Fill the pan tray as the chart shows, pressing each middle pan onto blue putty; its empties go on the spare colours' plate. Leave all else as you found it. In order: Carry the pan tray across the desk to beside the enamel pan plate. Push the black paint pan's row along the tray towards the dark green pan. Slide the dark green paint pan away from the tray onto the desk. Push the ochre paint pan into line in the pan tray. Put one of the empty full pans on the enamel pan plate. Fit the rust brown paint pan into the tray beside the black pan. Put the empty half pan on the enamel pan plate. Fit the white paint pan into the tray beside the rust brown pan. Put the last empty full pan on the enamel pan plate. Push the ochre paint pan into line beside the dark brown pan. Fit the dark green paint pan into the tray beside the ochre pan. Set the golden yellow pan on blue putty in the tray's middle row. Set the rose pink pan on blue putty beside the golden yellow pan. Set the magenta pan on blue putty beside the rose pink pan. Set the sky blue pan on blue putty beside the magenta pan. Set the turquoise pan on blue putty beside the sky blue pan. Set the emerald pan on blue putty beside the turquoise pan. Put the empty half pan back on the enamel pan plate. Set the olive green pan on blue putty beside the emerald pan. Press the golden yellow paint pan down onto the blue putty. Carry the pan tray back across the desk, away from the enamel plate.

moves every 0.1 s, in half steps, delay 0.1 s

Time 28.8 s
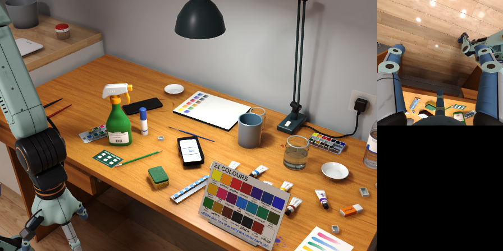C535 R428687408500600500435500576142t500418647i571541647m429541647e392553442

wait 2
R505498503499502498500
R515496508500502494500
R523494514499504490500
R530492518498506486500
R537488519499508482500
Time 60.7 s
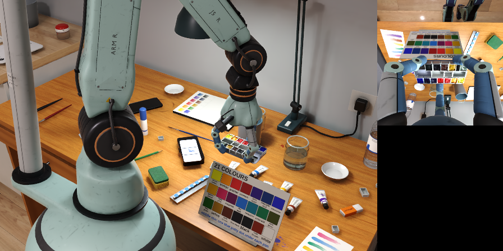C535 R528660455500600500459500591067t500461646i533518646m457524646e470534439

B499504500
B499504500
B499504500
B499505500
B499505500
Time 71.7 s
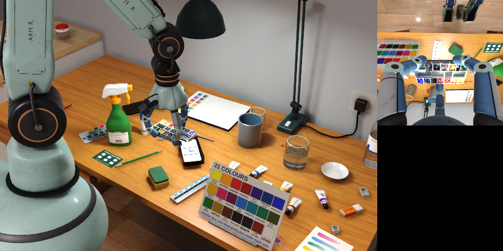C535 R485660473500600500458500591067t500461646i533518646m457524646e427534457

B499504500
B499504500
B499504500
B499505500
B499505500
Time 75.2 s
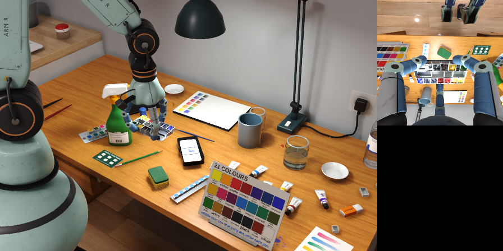C535 R470660479500600500458500591067t500461646i533518646m457524646e413534463

B499504500
B499506500
B498508500
B498509500
B498508501
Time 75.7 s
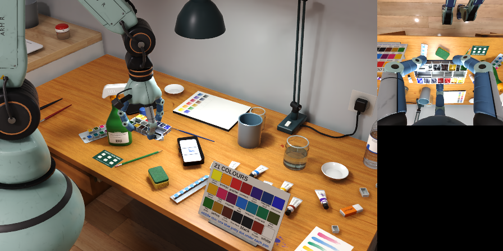C535 R468660480500600500458500591067t500461646i533518646m457524646e410534464

B499506501
hold
hold
B500500500
hold
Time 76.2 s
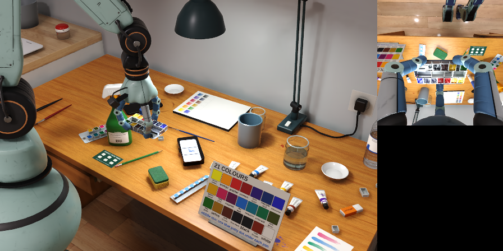C535 R466660481500600500458500591067t500461646i533518646m457524646e408534465

B499501500
B499502500
B500502500
B500502500
B500503500
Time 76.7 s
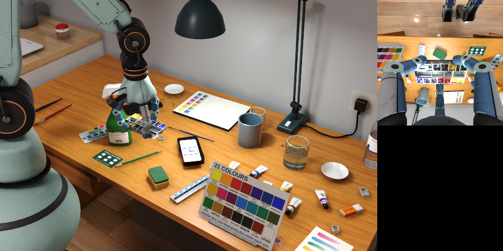C535 R465660481500600500458500591067t500461646i533518646m457524646e407534465

B499503500
B499503500
B499503500
B499503500
B499504500
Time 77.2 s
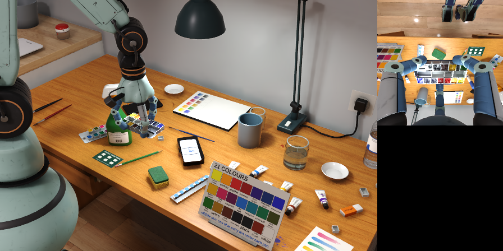C535 R463660482500600500458500591067t500461646i533518646m457524646e406534466

B500504500
B500504500
B499505500
B499505500
B499505500
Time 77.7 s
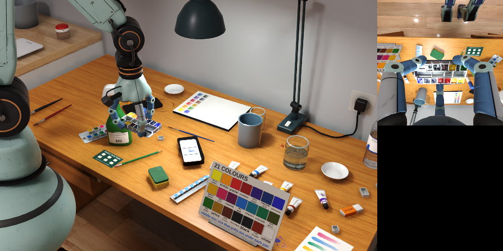C535 R461660483500600500458500591067t500461646i533518646m457524646e404534467

B499505500
B499505500
B499505500
B498505500
B498505500
